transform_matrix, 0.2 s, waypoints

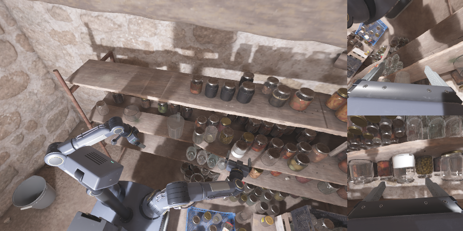R 387 -611 96, 95 -17 -26, 17 98 0, 110. L 323 -4 143, 30 -27 -91, 68 74 0, 110. Camera -158 -343 995, 64 16 -75, 25 -97 0
right matrix: -0.257 0.173 0.951 0.387 0.044 0.985 -0.167 -0.611 -0.965 -0.001 -0.261 0.096; gripper: 0.110
left matrix: -0.674 0.677 0.296 0.323 0.619 0.736 -0.275 -0.004 -0.404 -0.002 -0.915 0.143; gripper: 0.110

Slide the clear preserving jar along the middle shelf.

right matrix: -0.257 0.173 0.951 0.414 0.044 0.985 -0.167 -0.616 -0.965 -0.001 -0.261 0.088
